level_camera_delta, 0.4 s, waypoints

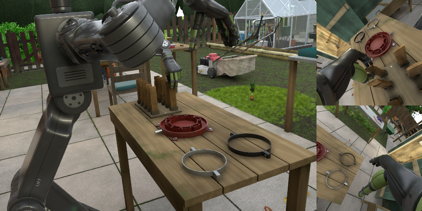R 140 100 787, 0 100 0, 92 0 39, 96, tips 15 -12 123, 21 106 124, 4 106 125, -13 107 122, -28 104 102. L 43 378 1412, 1 100 -4, -38 4 92, 23, tips 15 -28 125, 24 -66 125, 6 -66 125, -10 -40 66, -21 -39 60. Base. Camera 1286, -2 32 95, 100 8 0

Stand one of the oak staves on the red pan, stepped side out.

R500500500500500500500 L500500500500500501486t500492500i500507500m500507500r500500500l500499501 B499501500
